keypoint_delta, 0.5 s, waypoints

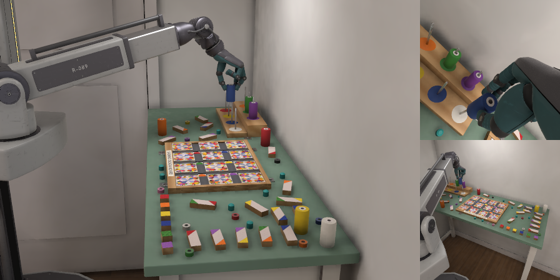R 73 385 1628, 0 100 -1, 97 0 25, 23, tips 15 27 121, 24 65 123, 6 66 122, -8 29 64, -17 31 57. Base. Camera 557, 0 34 94, 100 0 0

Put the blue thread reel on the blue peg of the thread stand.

R508514576515499506487499499t502513496i499491498m500495498r500500498l501499501 B500500500
